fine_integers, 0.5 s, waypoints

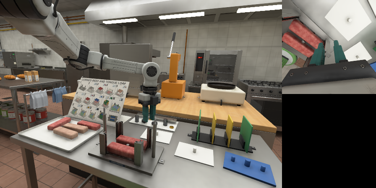R 764 -113 136, 0 0 -100, 85 -53 0, 28. Base. Camera 159 -352 400, 88 41 -22, 43 -90 3
76427,-11277,13607,-27437,-15295,79,2830,0,0,0

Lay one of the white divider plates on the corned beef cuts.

85353,-12732,8571,-29799,-9979,50,2830,2,2,1
